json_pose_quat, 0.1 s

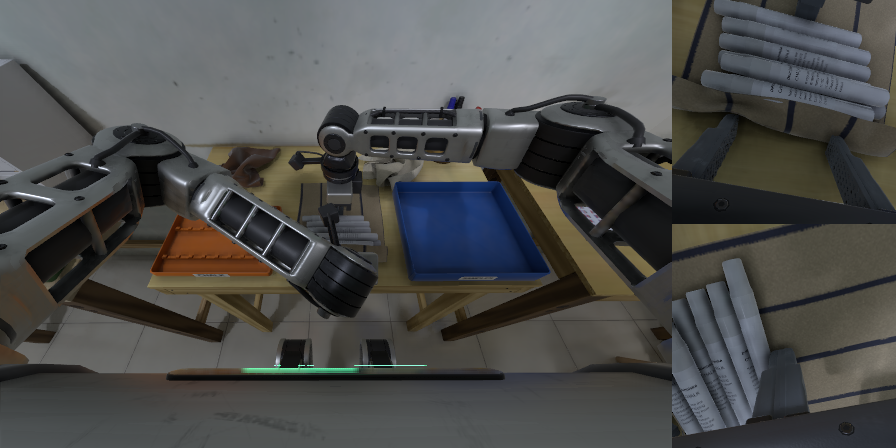R 432 -7 17, 0 0 -100, 100 -1 0, 0. L 302 -8 21, 51 0 -86, -1 -100 0, 80. Base. Head 0 56. Camera 111 0 440, 56 0 -83, 0 -100 0
{"right": {"position": [0.432, -0.007, 0.017], "rotation": [0.000, -0.710, -0.704, 0.002], "gripper": 0.000}, "left": {"position": [0.302, -0.008, 0.021], "rotation": [0.000, 0.965, -0.004, 0.263], "gripper": 0.080}, "base": [0.000, 0.000, 0.000], "head": [-0.001, 0.980]}

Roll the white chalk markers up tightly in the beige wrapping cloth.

{"left": {"position": [0.304, -0.009, 0.022], "rotation": [0.000, 0.948, -0.004, 0.318]}, "head": [-0.003, 0.978]}
